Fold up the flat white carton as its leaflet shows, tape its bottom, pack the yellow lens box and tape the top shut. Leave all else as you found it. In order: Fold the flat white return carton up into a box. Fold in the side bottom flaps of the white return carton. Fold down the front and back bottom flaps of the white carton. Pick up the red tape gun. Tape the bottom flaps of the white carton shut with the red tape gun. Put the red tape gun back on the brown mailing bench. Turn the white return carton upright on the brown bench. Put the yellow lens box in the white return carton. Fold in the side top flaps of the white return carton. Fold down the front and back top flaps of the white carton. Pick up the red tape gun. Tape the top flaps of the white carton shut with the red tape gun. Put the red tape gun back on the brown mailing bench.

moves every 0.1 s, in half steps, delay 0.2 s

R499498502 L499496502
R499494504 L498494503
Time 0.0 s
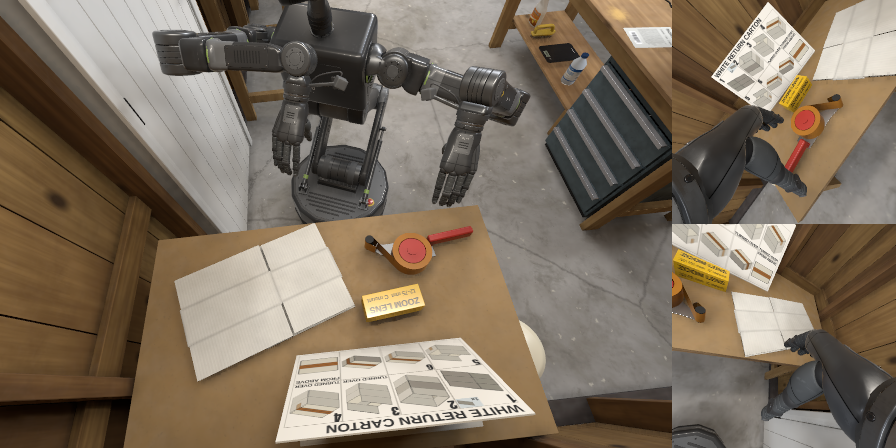C563 R471663386500600500469500405096t515488623i521606624m504606625r487607622l472604602e402618430 L558665364500600500531500595096t515512623i521394624m504394625r487393622l472396602e612665426

R499484504e503490502 L499484504e502488504
R501472506e505478506 L499472504e503472510
R499460504497500500500e506466512 L501458506497500500500e507452518
R500454507e506460512 L498452506e512430527
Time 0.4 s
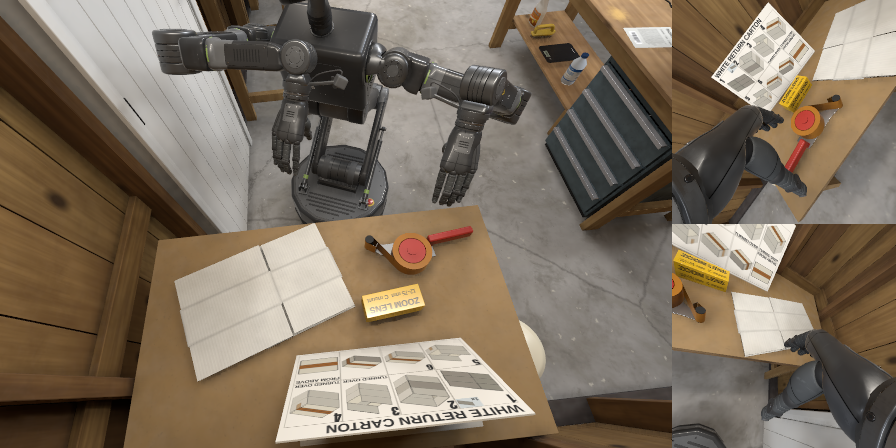C563 R471660386500600500469500405096t515488623i521606624m504606625r487607622l472604602e402616430 L559662364500600500531500595096t515512623i521394624m504394625r487393622l472396602e612662427

R499448504e506454515 L496446505e515404537
R499440502e508446516 L499438502e501434508
R499444502e508448516 L500442500e495462494
R499450502e506452515 L496450499e491474485
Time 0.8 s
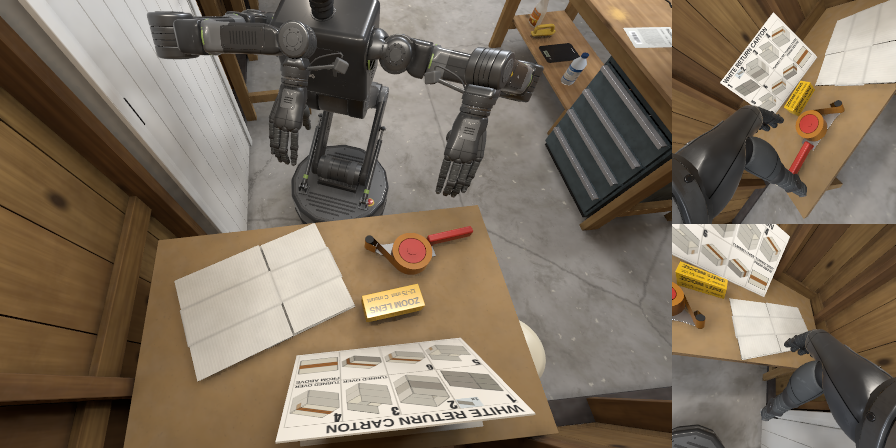C563 R472648387500600499469499405096t515488623i521606624m504606625r487607622l472604602e403607434 L559650365500600499531501595096t515512623i521394624m504394625r487393622l472396602e614647432

R497454500e506456512 L498452499e495468494
R496456502e506456512 L497454500e495468496
R498456503e506456512 L498454503e495466496
R498460503e505458509 L498458503e496466499
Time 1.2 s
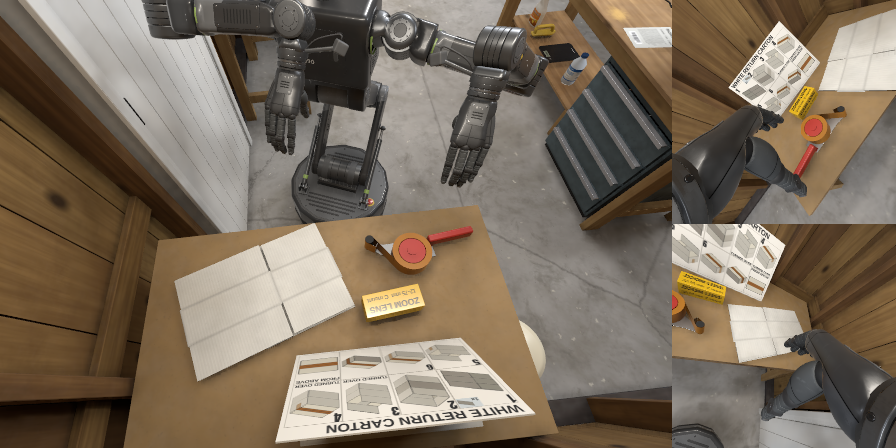C563 R472641387500600499469499405096t515488623i521606624m504606625r487607622l472604602e404598436 L559643364499600499532501595096t515512623i521394624m504394625r487393622l472396602e612642429

R499456502e505456509 L499456502e496464499
R499452502e505454509 L498452499e496460499
R499452502e505454509 L497452500e497456500
R497456500e507456508 L496452502e497460500
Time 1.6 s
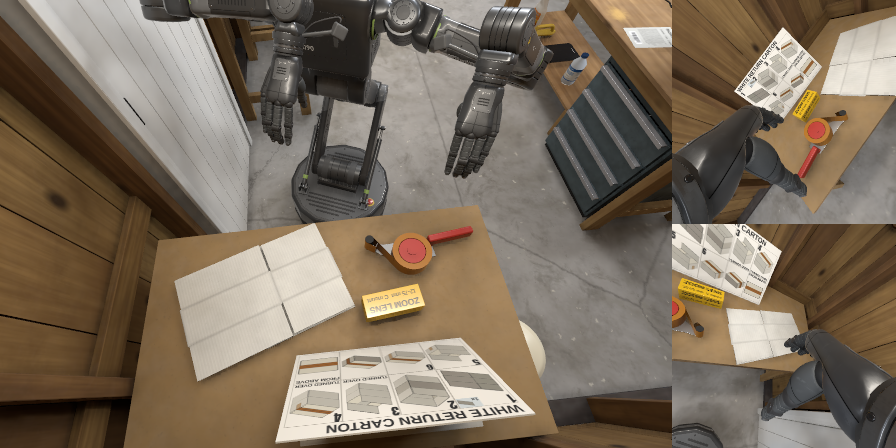C563 R472632387500600499469499405096t515488623i521606624m504606625r487607622l472604602e404589439 L559634364499600499532501595096t515512623i521394624m504394625r487393622l472396602e611635429

R497458500e505456506 L496456502e499460502
R499456502e505456506 L497454500e497458500
R499456502e506458505 L499456502e497458500
R499458502e505460504 L499456502e499460502
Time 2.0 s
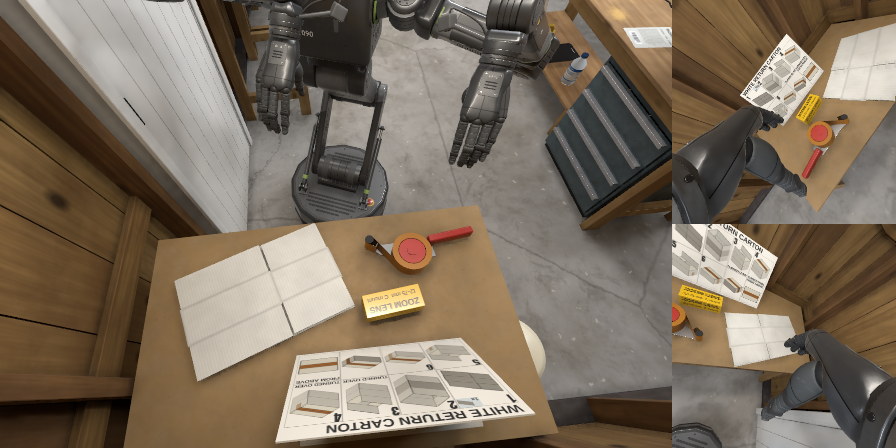C563 R471624387500600499469499405096t515488623i521606624m504606625r487607622l472604602e405581440 L558626364500600500532501595096t515512623i521394624m504394625r487393622l472396602e610627429

R497456500e505458504 L497456500e497460500
R497454500e505456504 L497454500e497456500
R497454500e503456502 L497454500e499456502
R498454503501500498500e504456501 L499454502501500498500e499454502
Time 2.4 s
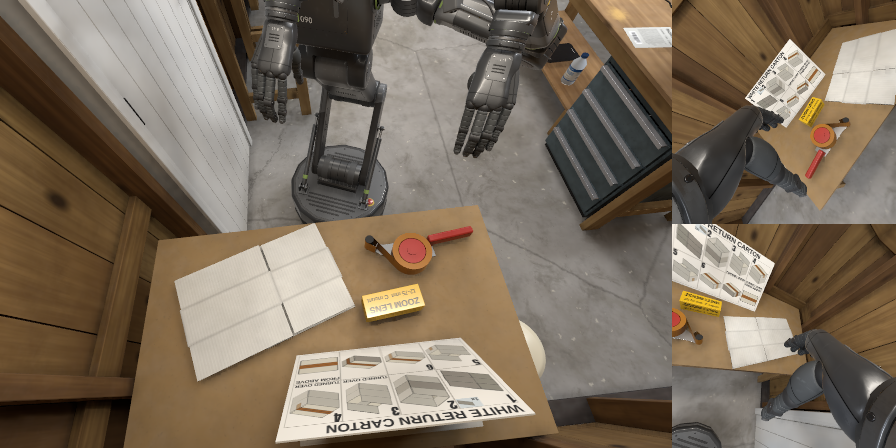C563 R471615386500600499469499405096t515488623i521606624m504606625r487607622l472604602e405572441 L558617364499600499532501595096t515512623i521394624m504394625r487393622l472396602e610619428

R498456503e504456501 L499454502e500454503
R499460502e503458500 L499460502e504456505
R497470500e502464497 L496468502e507460510
R499480502 L498480503e505474509
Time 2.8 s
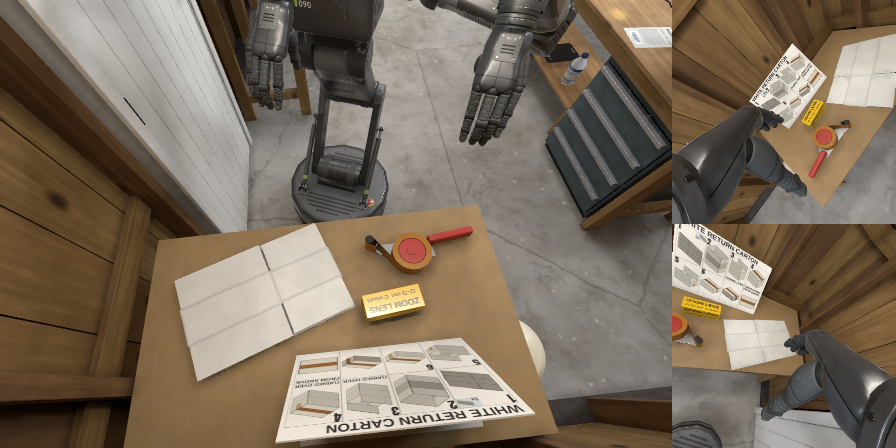C563 R471607386500600500469500405096t515488623i521606624m504606625r487607622l472604602e405564442 L559609364500600500532500595096t515512623i521394624m504394625r487393622l472396602e609610428

L498490503
hold
hold
hold
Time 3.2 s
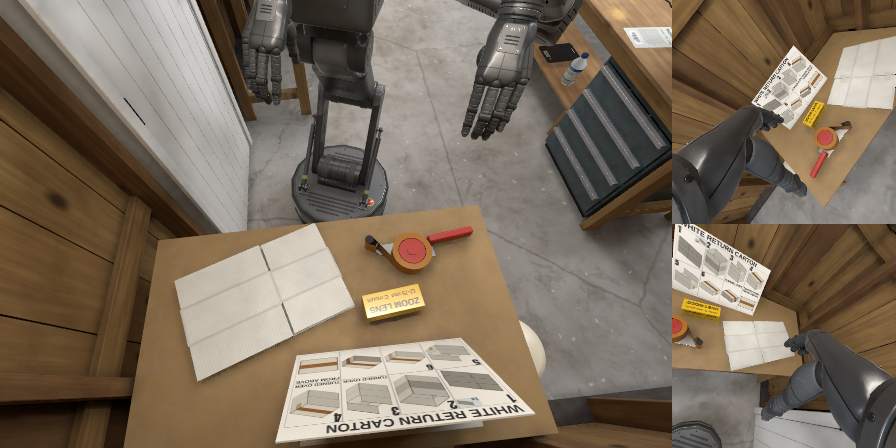C563 R471605386500600500469500405096t515488623i521606624m504606625r487607622l472604602e405561441 L558607364500600500532500595096t515512623i521394624m504394625r487393622l472396602e610607429

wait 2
Lm500503500
Li498500500m500520498r500513502l500503502
Li496500500m500547483r501546492l502524507
Li495500500m502556459r502562468l506556494
Li496500500m502541454r502552450l507562465
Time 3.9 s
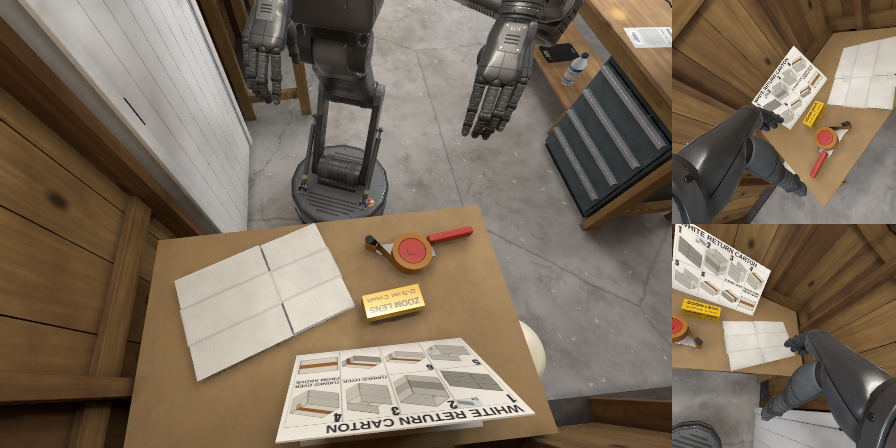C563 R471605386500600500469500405096t515488623i521606624m504606625r487607622l472604602e405561442 L558607364500600500532500595096t515512623i520394624m504406625r488400623l472397603e610607429

Lm502517466r501522455l505540454
R498498503 Lr501505476l502511463
Lm500501495l500500487
Lr501500498l501500497
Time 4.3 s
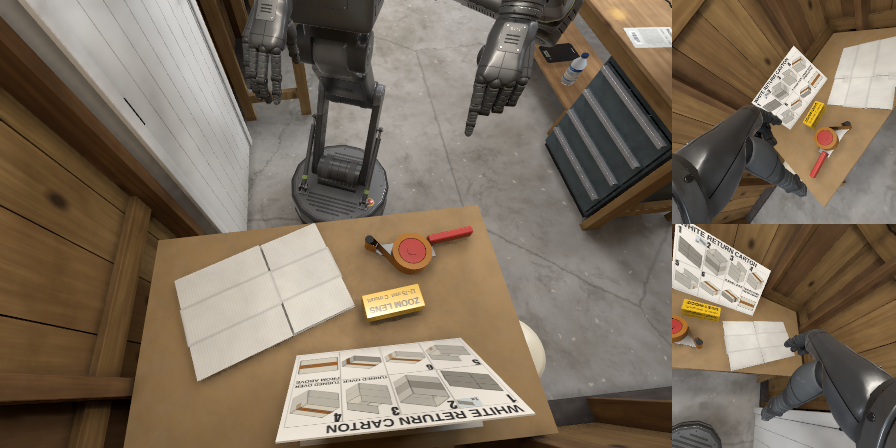C563 R471605386500600500469500405096t515488623i521606624m504606625r487607622l472604602e405561442 L558607364500600500532500595072t515512623i516395624m506456577r489460573l479463569e610607429

Rm500497500 Lr500500498l500500498
Ri498500500m500480498r500487501l500497502 Lr500500498l501500498
Ri496500500m501453483r500460494l502476507 Lr500500498
Ri495500500m502444459r502439468l506444494 Lr500500498l500499499
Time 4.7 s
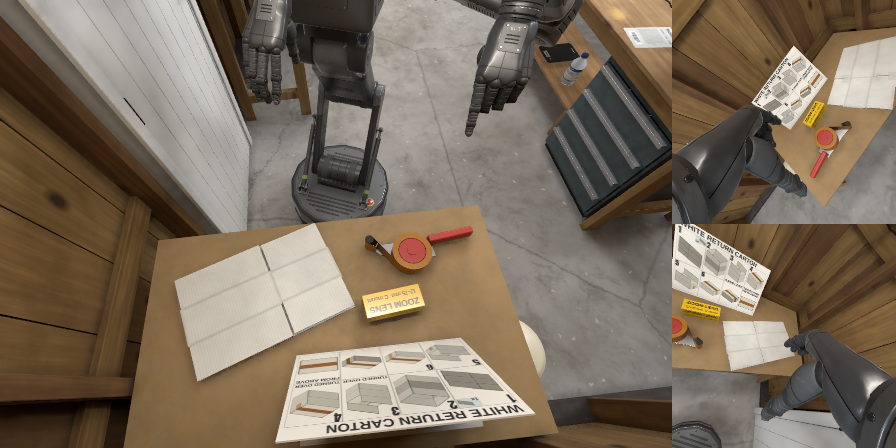C563 R471605386500600500469500405096t515488623i521606624m504601625r487604622l472604602e405561442 L558607364500600500532500595072t515512623i515395624m506457574r490460568l479462561e610607429

Ri496500500m502459454r503448450l507438465
Rm502483466r502474452l505460454
Rr501494473l502489463
Rm500499495l500500487
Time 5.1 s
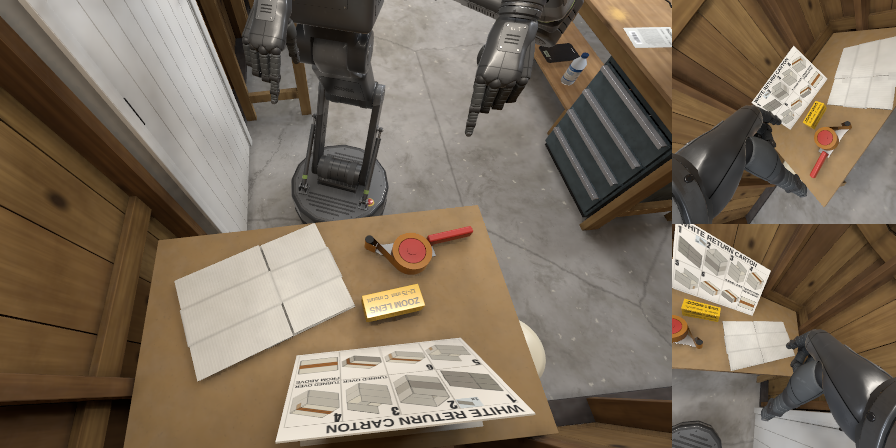C563 R471605386500600500469500405072t515488623i516605624m506544579r490540576l479538576e405561442 L558607364500600500532500595072t515512623i515395624m506457574r490460566l479461560e610607429

Rl501500497
R500500503501500498500r500500499l501500498
R508506503503500492500
R522518504506500482500
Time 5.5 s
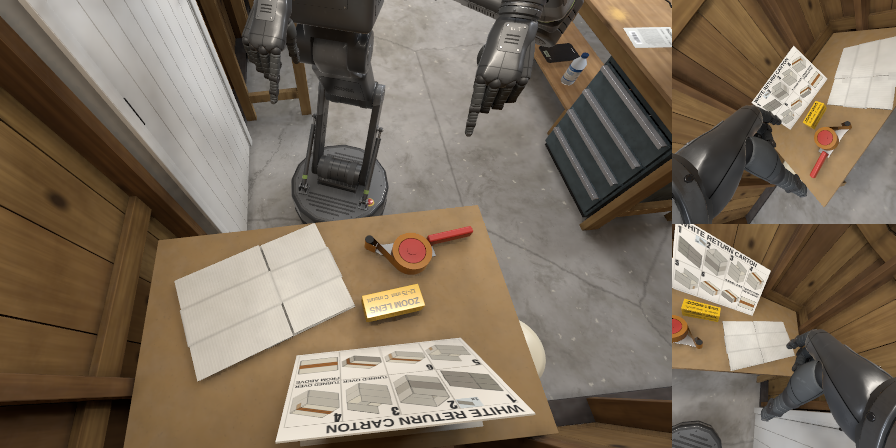C563 R471605386500600500469500405072t515488623i515605624m506543574r490540567l479538562e405561441 L558607364500600500532500595072t515512623i515395624m506457574r490460566l479461560e610607429

R536530505510500470500
R551540509514502458500l500501499e495542484
R564546512521504446500e491552483
R576546516527508435500e489566481
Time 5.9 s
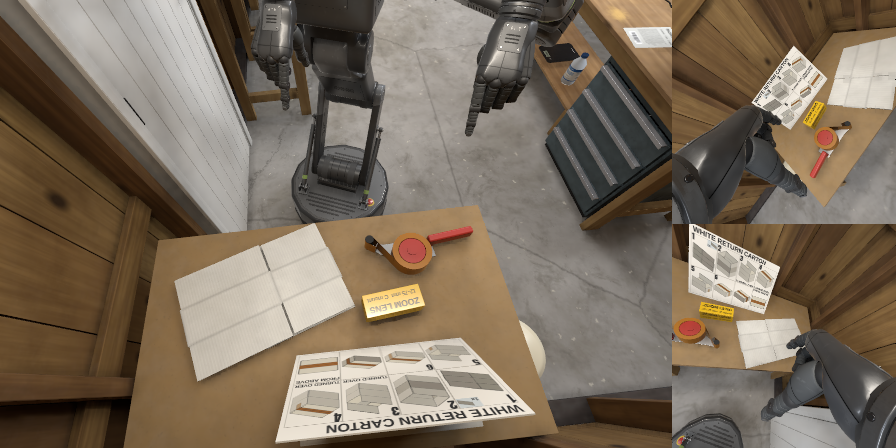C563 R479611387519598507470512406072t515488623i515605624m506543574r490540566l479539560e404567439 L558607364500600500532500595072t515512623i515395624m506457574r490460566l479461560e610607429

R587542519533512424500e486580482
R594532519540520415500e488596483
R593518516549526407500e486602489
R584502509556532401500e485610496
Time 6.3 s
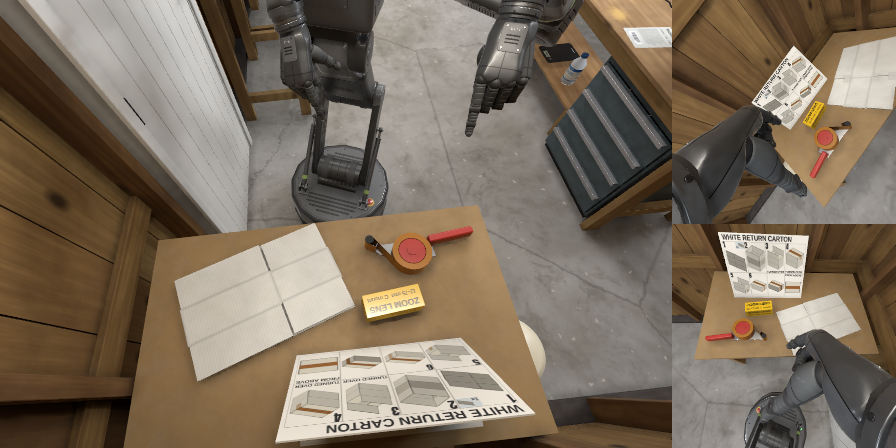C563 R498619390563575522477545414072t515488623i515605624m506543574r490540566l479539560e402582436 L558607364500600500532500595072t515512623i515395624m506457574r490460566l479461560e610607429

R570488498564538398500e488620503
R552478482570544395500e491630511
R525476464578548396500e494630521
R499482446582552397500e497626530
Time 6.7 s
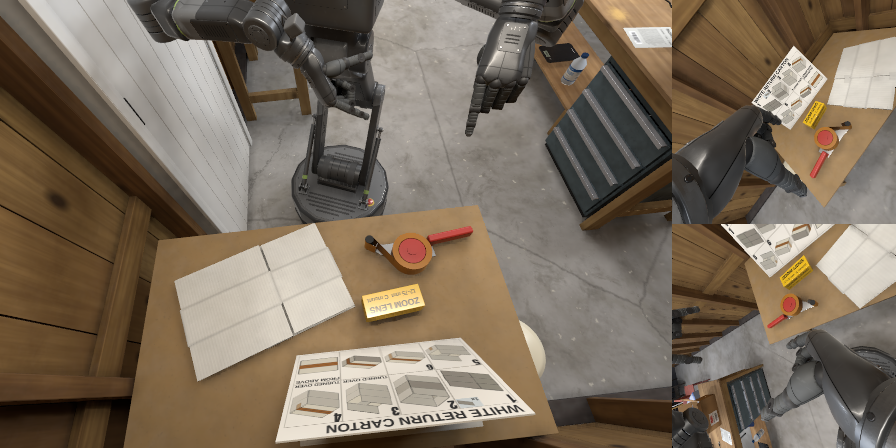C563 R514615390598508519504583445072t515488623i515605624m506543574r490540566l479539560e400604436 L558607364500600500532500595072t515512623i515395624m506457574r490460566l479461560e610607429

R470496431585554399500e501624538
R442516421586554402500e503620548
R421542416587556403500e506616555
R402568420585556409500e509606560
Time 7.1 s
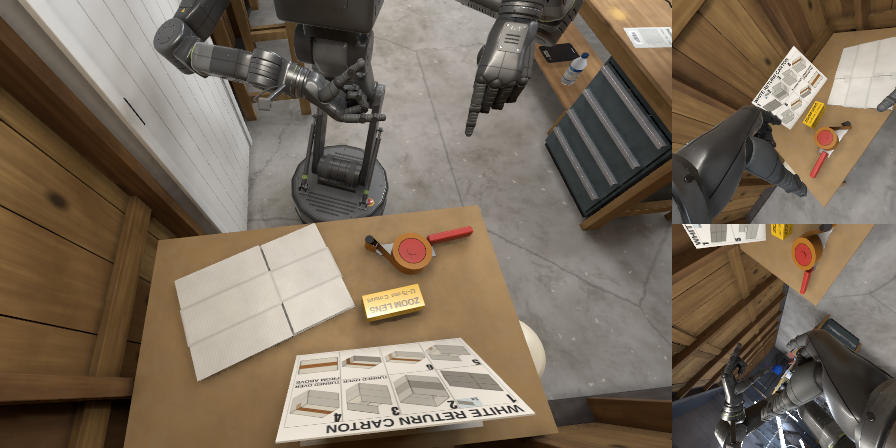C563 R508612372573442463558581488072t515488623i515605624m506543574r490540566l479539560e399628443 L558607364500600500532500595072t515512623i515395624m506457574r490460566l479461560e610607429

R394592431579554417500
R392608447573552425500
R395620462567550433500e514574561
R405620480558546441500e510558556
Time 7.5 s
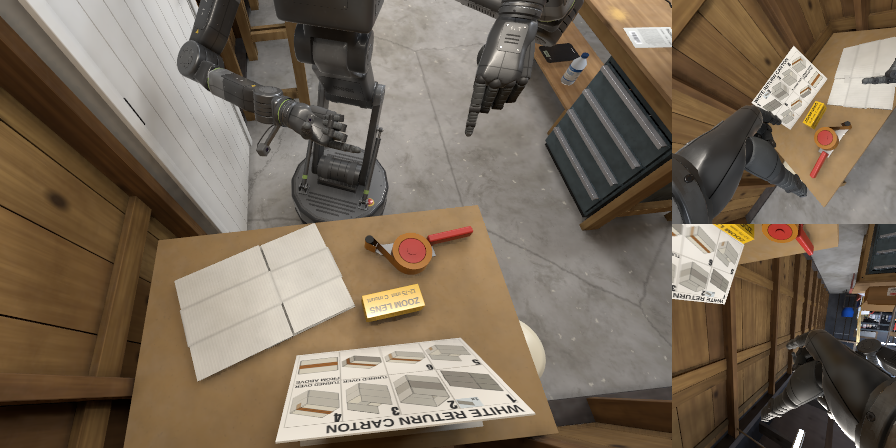C563 R488628359524446419588547495072t515488623i515605624m506543574r490540566l479539560e401647455 L558607364500600500532500595072t515512623i515395624m506457574r490460566l479461560e610606429

R415616493549542449500
R429602504542536459500
R445582509532530469500
R460558510521522479500e504518521 L499498502
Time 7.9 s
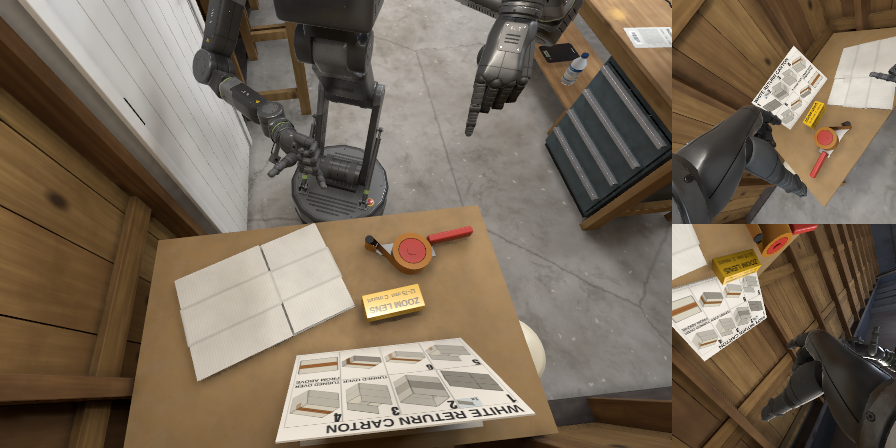C563 R470652355484477404596517480072t515488623i515605624m506543574r490540566l479539560e403658466 L558607364500600500532500595072t515512623i515395624m506457574r490460566l479461560e610606429

R477536507513512487500e501508511
R489514504506504495500e499500502
Re503500500
hold
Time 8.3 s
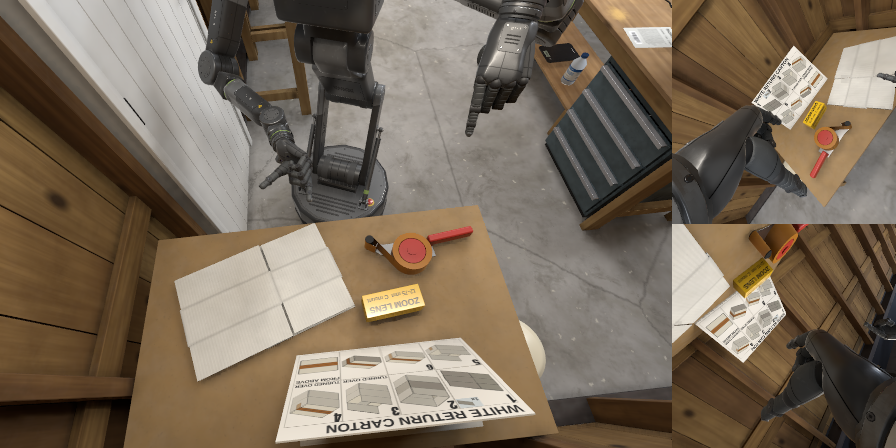C563 R464661356473489404596510472072t515488623i515605624m506543574r490540566l479539560e404660469 L559607364500600500532500595072t515512623i515395624m506457574r490460566l479461560e610607429

hold
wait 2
R498496503
hold
R498496503
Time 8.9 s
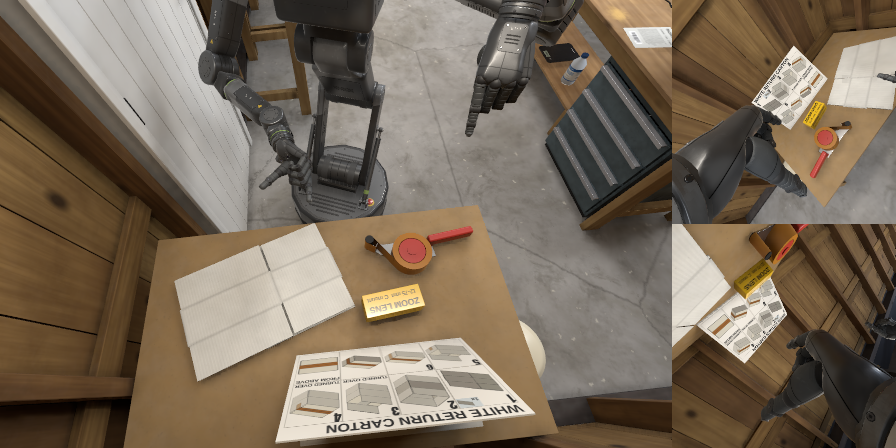C563 R464661356473490404596510472072t515488623i515605624m506543574r490540566l479539560e404660469 L559607364500600500532500595072t515512623i515395624m506457574r490460566l479461560e610607429

hold
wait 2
B502500502
B509500506
B519500513
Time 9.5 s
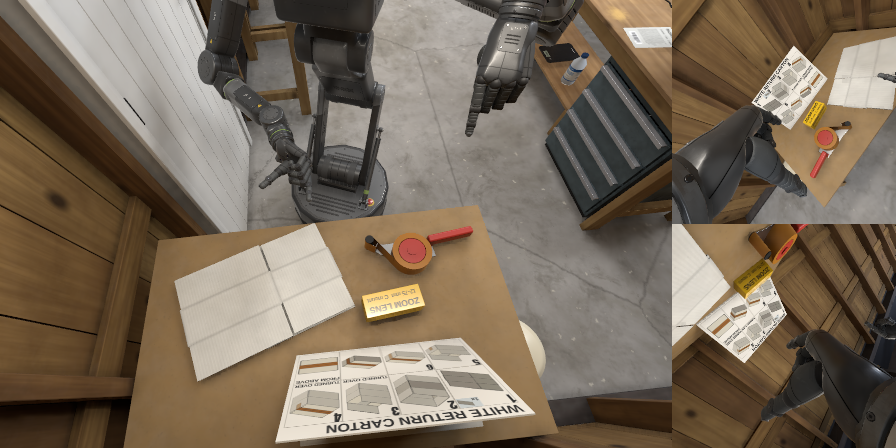C563 R464661357473489404596510472072t515488623i515605624m506543574r490540566l479539560e403660469 L559607364500600500531500595072t515512623i515395624m506457574r490460566l479461560e610607429

B530499520
B539499527
B547500533
B554500537
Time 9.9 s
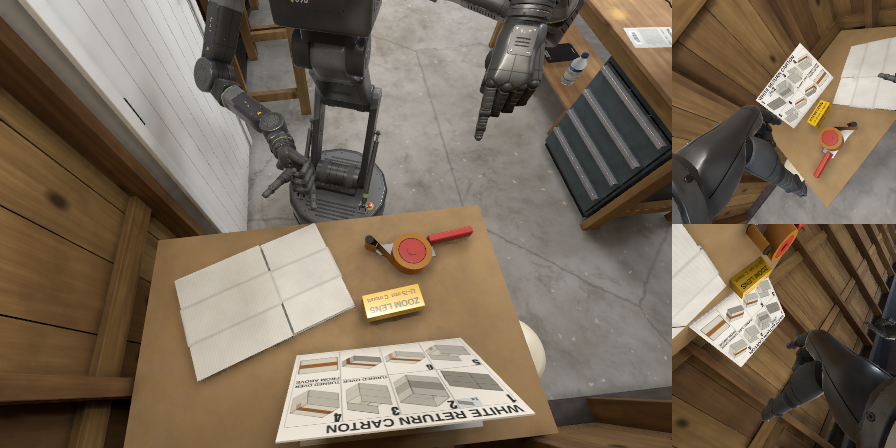C563 R468661345479489403597510478072t515488623i515605624m506543574r490540566l479539560e401660453 L562606358500600500526500597072t515512623i515395624m506457574r490460566l479461560e609607425

B559500541
R498500499 B561500542
B563501543
B562501543
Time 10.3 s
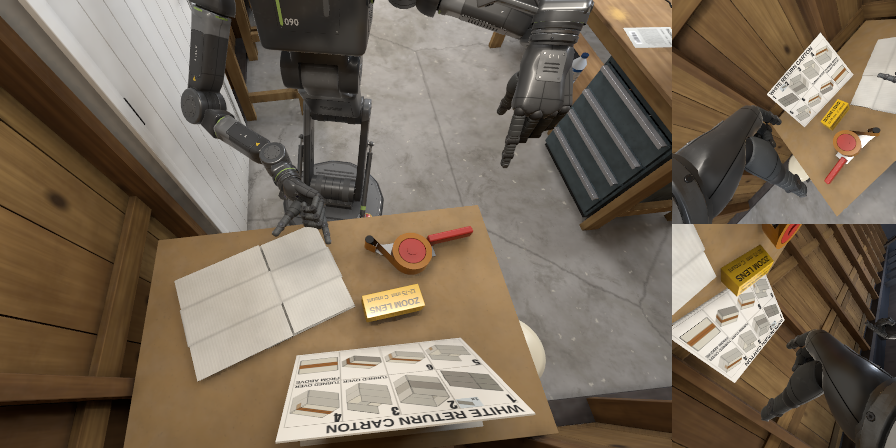C563 R478661320490489401599510489072t515488623i515605624m506543574r490540566l479539560e399660420 L570607343500600500515500599072t515512623i515395624m506457574r490460566l479461560e610606417

B559500541
B555500538
B549500534
B541500529
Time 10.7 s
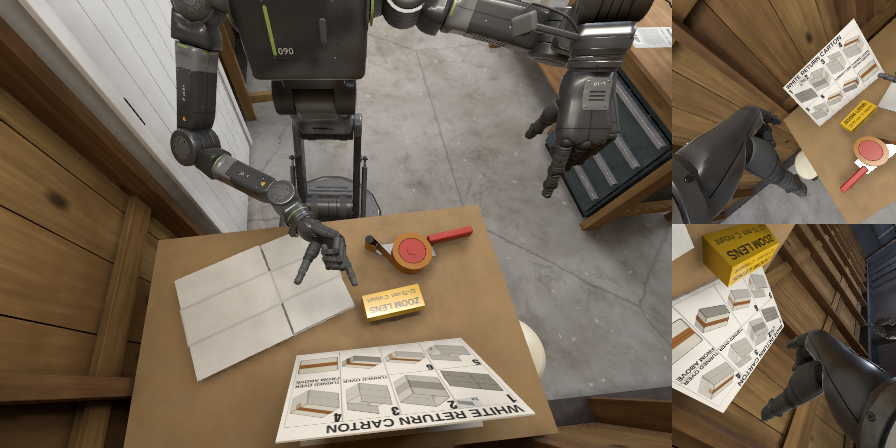C563 R492661295502490401599510501072t515488623i515605624m506543574r490540566l479539560e402660386 L581607329500600500503500600072t515512623i515395624m506457574r490460566l479461560e611606408

B533499523
B523499515
B512500508
hold
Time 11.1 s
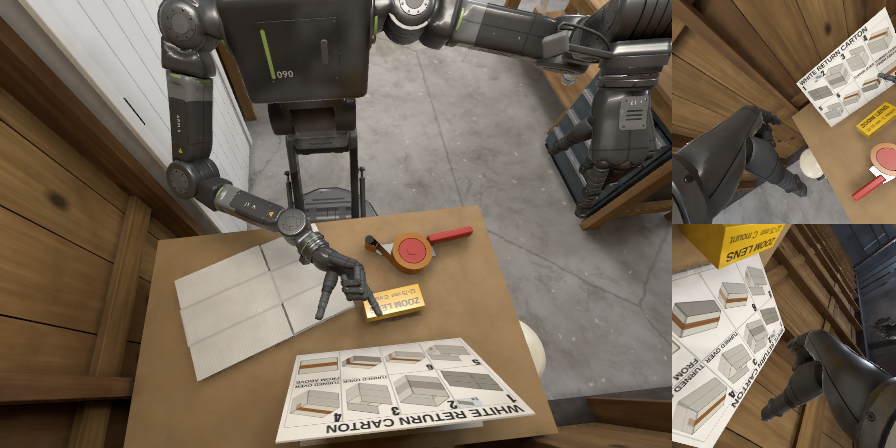C563 R501661282509490401599510508072t515488623i515605624m506543574r490540566l479539560e405660367 L588607322500600500496500600072t515512623i515395624m506457574r490460566l479461560e613606403

hold
hold
hold
hold
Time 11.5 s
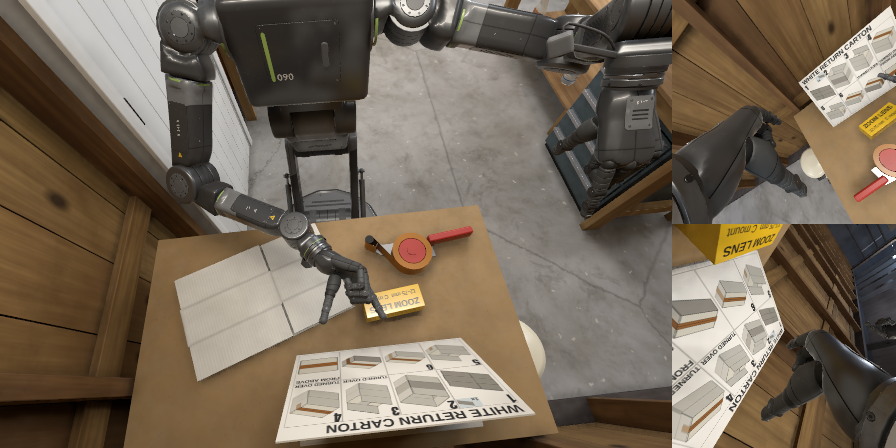C563 R502661283509489401599510508072t515488623i515605624m506543574r490540566l479539560e405660366 L588606324500600500496500600072t515512623i515395624m506457574r490460566l479461560e613606403

hold
hold
hold
hold
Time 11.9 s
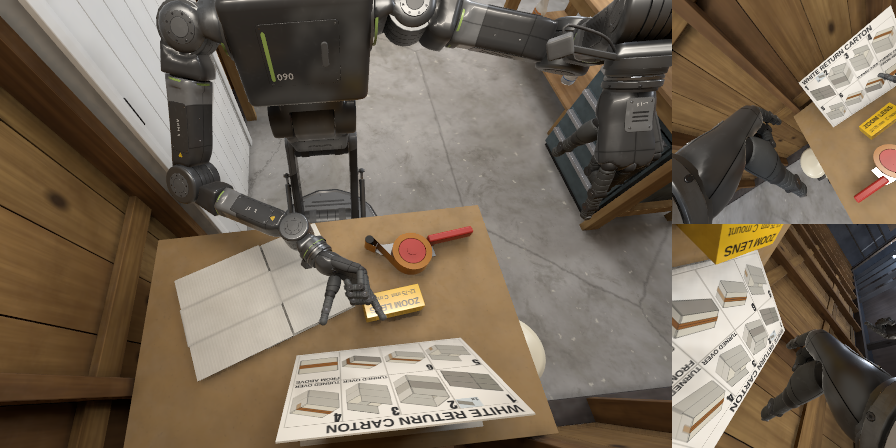C563 R502661282509490401599510508072t515488623i515605624m506543574r490540566l479539560e405660365 L588607322500600500496500600072t515512623i515395624m506457574r490460566l479461560e613607402

R475472509508512496500t500505501i500490501 L470504507502496501500t500495501i500510501
R455448513518526493500t500511502i500490502 L443512509505494504500t500489502i500510502
R441434518525534491500t500511501i500491501 L426518511506492505500t500489501i500509501
R441438521525534491500t500506500i500494500 L426520511506492505500t500494500i500506500
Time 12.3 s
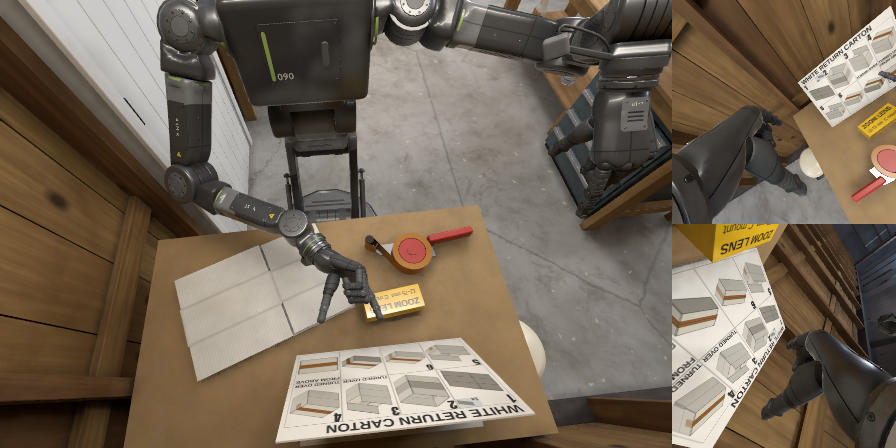C563 R498656283501494400600507501063t515493624i515597625m506543574r490540566l479539560e402658363 L583608323499600501494499600063t515508624i515403625m506457574r490460566l479461560e612607400

R443444519525534491500t500503500 L430528512506492505500t500497500
R442452516525534491500t500502500i500499500 L436532511506492505500t500498500i500501500e497504488
R442460513526534489500t500510501i500492501m500500499r500500499l500500499 L436536511506492505500t500490501i500508501m500500499r500500499l500500499e495498486
R441466511526532489500t500502500i500499500m500501500r500501500l500499500 L436534511505492506500t500498500i500501500m501500500r500499500
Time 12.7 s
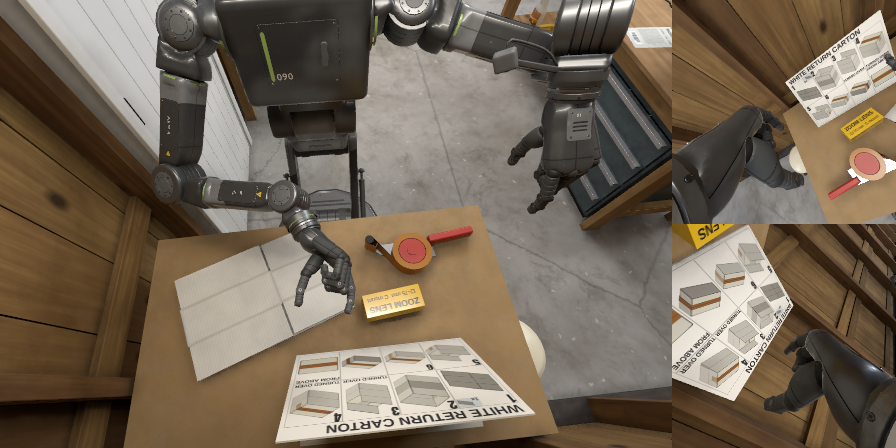C563 R486646286479512403598503479053t515500625i515592625m506543574r490540566l479539560e400655361 L570614326496600506488494599053t515500625i515408625m506457574r490460566l479461560e610610395

R440470509527532488500t500503500i500495500 L434538510505492506500t500497500i500505500
R441474508526532489500t500498499i500503499m500500501 L437540510506492505500t500502499i500497499m500500501e491508478
R441480508525532487500 L437542510506492505500l501500501e491506478
R438484505525532487500l500501500 L441542511505494504500
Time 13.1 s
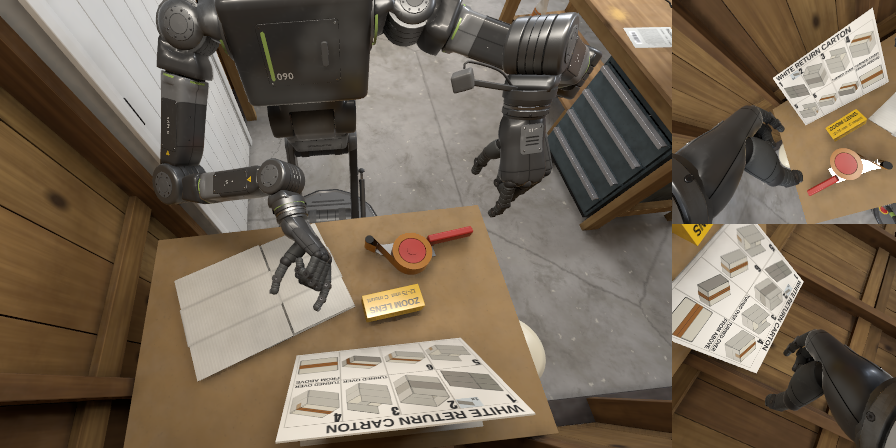C563 R474642289461531413591502459047t515504625i515588625m506544574r490541566l479539560e402654360 L557622328491599509483490598047t515496625i516412625m507457574r490459566l478461559e608612391

R438488505527530485500r500499500 L441544511504494505500
R436490504528530486500 L441546511505494504500r500501500e487512477
R436494504528528484500 L441546511506492505500e485510473
R433500502528528484500 L441546511506492505500
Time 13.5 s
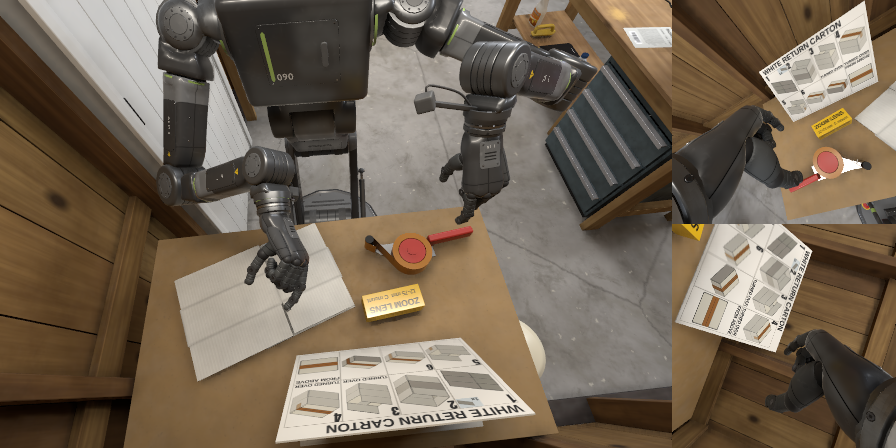C563 R462640290449549430582502442049t515503624i515590625m506544575r490540566l478539560e404654358 L546631329488599512479486597049t515497624i515410625m506457575r490459566l479461560e606615386

R433506502527526481500 L443548509505494504500
R433506499527526481500 L444548510505494504500
R432512500529526479500 L444550510505494504500e479518474
R430518499527524478500 L446550511504494505500e480514477
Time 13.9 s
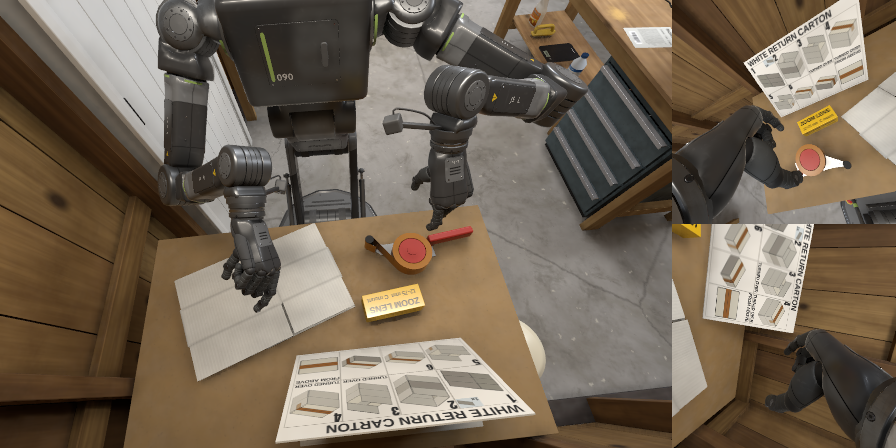C563 R449642291446568450570505429049t515503624i515590625m506544575r490540566l478539560e403653358 L535640331485598515475481595049t515497624i515410625m506457575r490460566l479461560e601619380

R428522498525522477500 L447550510504494505500e477520477
R428526498525522477500 L449552511505494504500
R427530497525520474500 L450554509505494504500
R425536496525520471500 L450554509503494502500
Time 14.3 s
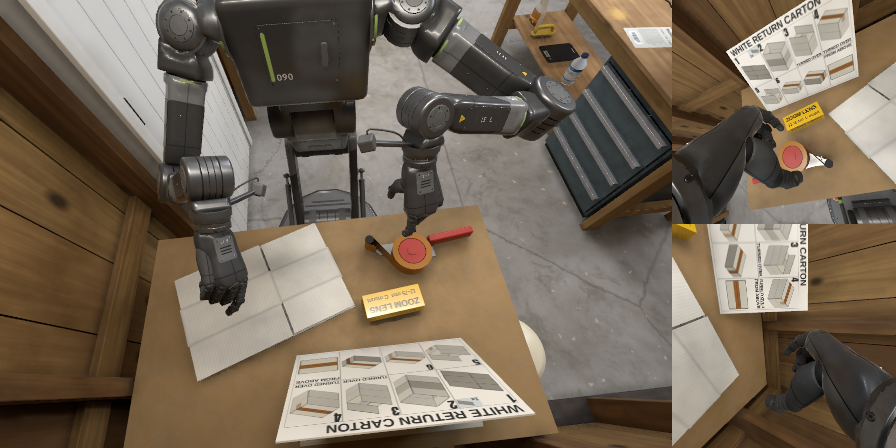C563 R435647291451583473560508420049t515503624i515590625m506544575r490540566l478539560e400654360 L525651333481597518471477593049t515497624i515410625m506457575r490460566l479461560e596624375

R426540494523518470500 L450554509503494502500
R426546494523516470500 L451554508503494502500
R424552494522514469500 L453556509505494504500
R422558493518514466500 L454556510504494505500
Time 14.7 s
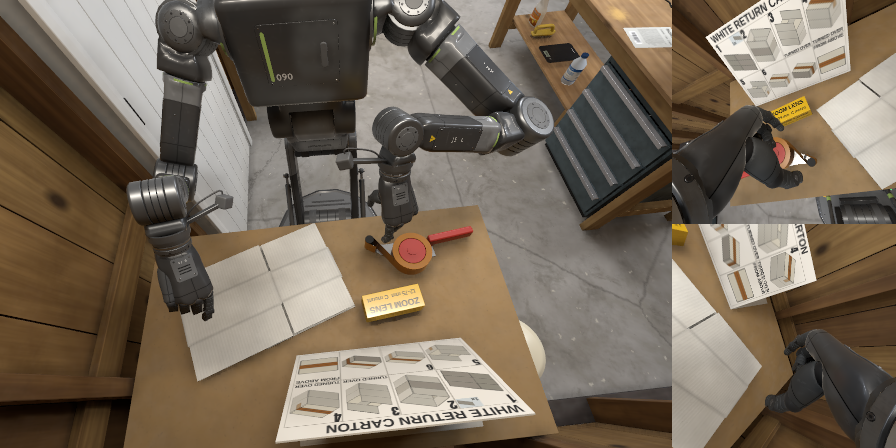C563 R422656291467594493551511415049t515503624i515590625m506544575r490540566l478539560e395656365 L515662334478596519468474591049t515497624i515410625m506457575r490460566l479461560e589632372

R422564493517514465500 L454556510504494505500
R422570493515512464500 L454556510502494504500
R423576492514510463500 L457560510503494502500
R425584490511510463500 L460560510503494502500e470532500
